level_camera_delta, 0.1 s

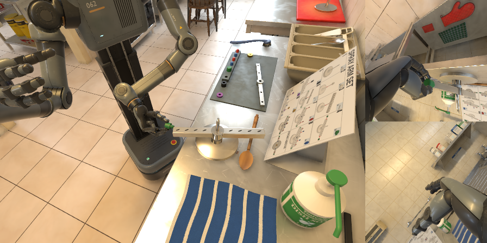R -275 179 308, 94 -12 31, 29 -18 -94, 96, tips 17 -13 122, 29 106 123, 6 107 125, -18 107 121. L -122 598 489, 92 -8 -39, 17 -81 56, 15, tips 16 -29 123, 25 -62 124, 6 -60 123, -14 -43 56. Base. Camera 1529, -7 76 64, 100 9 0

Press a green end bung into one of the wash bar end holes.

R504501499500500500500t500500500 L516500498512498496485t504469487i499517494m500512494r500500500 B500500500
